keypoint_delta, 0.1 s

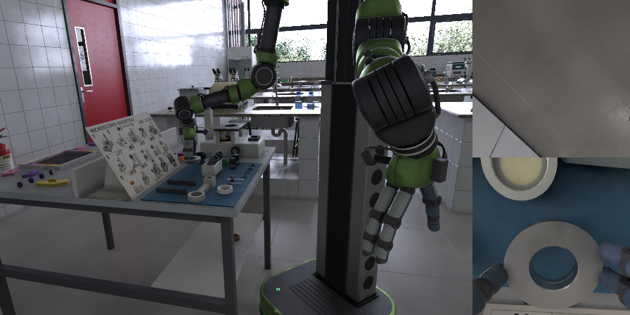R -213 372 1369, 1 100 -2, -9 -2 -100, 71, tips 0 -43 145, 12 45 147, -12 45 147. L 256 263 449, 0 100 0, 87 0 50, 126, tips 0 75 145, 12 -74 147, -12 -74 147. Base. Camera 438, -1 27 96, 100 4 0

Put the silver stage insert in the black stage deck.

R525446559503499485505500514t500516498i500486499m500487499 L500500500 B500500500
